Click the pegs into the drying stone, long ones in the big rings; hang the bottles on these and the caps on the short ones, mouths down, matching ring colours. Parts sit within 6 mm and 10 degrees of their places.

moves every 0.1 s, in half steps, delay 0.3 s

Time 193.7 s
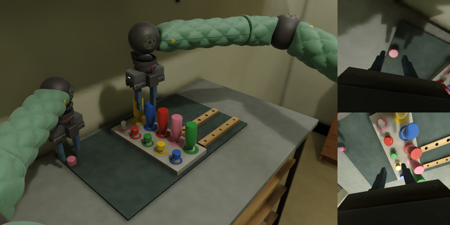C531 R483610443500600500577500563041e602560487 L424643422500600500555500583046e444576297

L504506498
L503502500
L503498500
L503496500500500500477
L503496500
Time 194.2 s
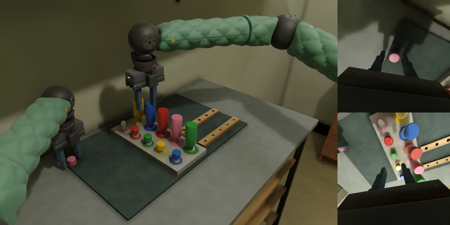C531 R483610443500600500577500563041e602560487 L424648422500600500555500583046e444578297

hold
hold
hold
hold
R504496501 L503494500
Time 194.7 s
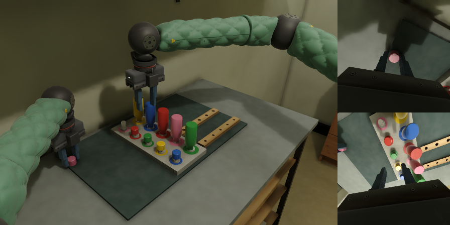C531 R483610443500600500577500563041e602560487 L424649422500600500555500583027e443578296

R515496504 L503484500
R528496513 L504468501
R554496525 L508442506
R578496537e564506528 L514422514
R595496548 L534422537
R601496550 L552436560
